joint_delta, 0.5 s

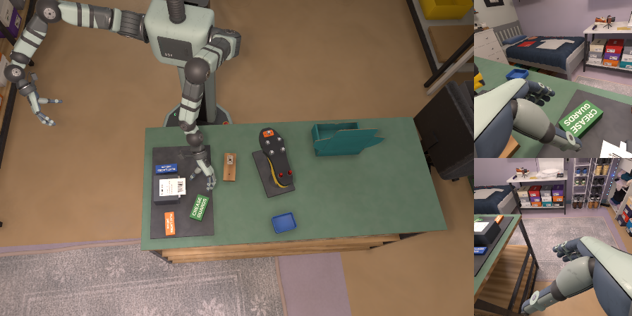R joints 147 53 -23 76 -39 -52 2, 479 -433 256, -15 74 -66, 97 0 -23, 81, tips 13 -10 103, 18 89 104, 3 90 105, -11 90 102. L joints 123 -11 7 98 33 16 94, 623 212 150, 59 -22 -78, -34 -94 1, 76, tips 13 5 105, 18 -83 105, 3 -84 105, -10 -84 102. Torso joints 813. Base. Camera 1033 391 1492, -38 -3 -92, -20 98 5

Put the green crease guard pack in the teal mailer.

R503500497502499500499500 L350490525279627371524500t500500500i500500500m500500500r500500500 B500500500
